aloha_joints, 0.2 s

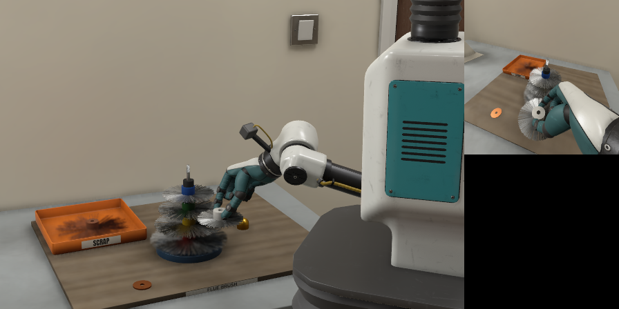R joints -13 33 129 10 -67 78, 427 -319 912, 38 38 -85, 71 -70 0, 14, tips 15 25 124, 15 64 126, 7 44 66, -10 42 59, -22 41 54. Torso joints 359. Base. Camera -97 1001 1468, 34 -89 -29, -93 -36 0
[-0.227, 0.576, 2.255, 0.167, -1.170, 1.359, 0.15, 0.015, 0.025, 0.124, 0.015, 0.064, 0.126, 0.007, 0.044, 0.066, -0.010, 0.042, 0.059, -0.022, 0.041, 0.054, 0.359, 0.000, 0.000, 0.000]

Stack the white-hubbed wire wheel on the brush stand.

[-0.146, 0.782, 2.282, 0.334, -1.230, 1.450, 0.00, 0.015, 0.035, 0.123, 0.017, 0.055, 0.123, 0.007, 0.045, 0.064, -0.010, 0.043, 0.057, -0.021, 0.041, 0.052, 0.359, 0.000, 0.000, 0.000]
